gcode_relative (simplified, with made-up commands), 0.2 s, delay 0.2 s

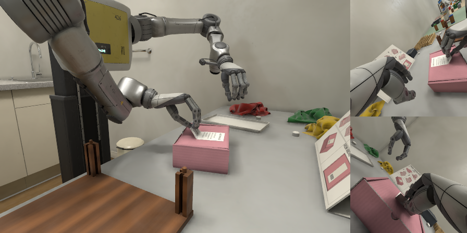R 535 -52 858, 60 11 -79, 68 44 58, 0, tips 18 45 133, 25 59 135, 7 55 135, -11 51 130. L 596 156 929, 18 -17 -97, -71 66 -25, 29, tips 15 -28 134, 24 -73 135, 6 -73 135, -11 -75 132. Base. Camera 798 -604 1037, -50 83 -24, 86 51 1

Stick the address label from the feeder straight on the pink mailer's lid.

T1 G91 G1 X0.1 Y0.1 Z4.3
T1 M100 (thumb) 0.0 -1.3 0.5
T1 M100 (index) 0.1 1.0 0.8
